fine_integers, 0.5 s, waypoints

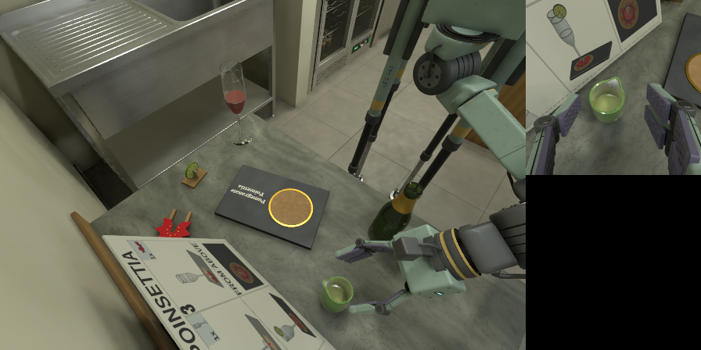R 822 0 957, 37 -58 -73, -84 -54 1, 73. Base. Camera 1008 -44 1434, -49 -35 -80, -53 85 -4
82225,-41,95652,23112,-12518,9085,7345,0,0,0

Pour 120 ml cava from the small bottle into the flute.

73714,-2014,102967,23841,-10626,10410,8321,-15,-22,-3
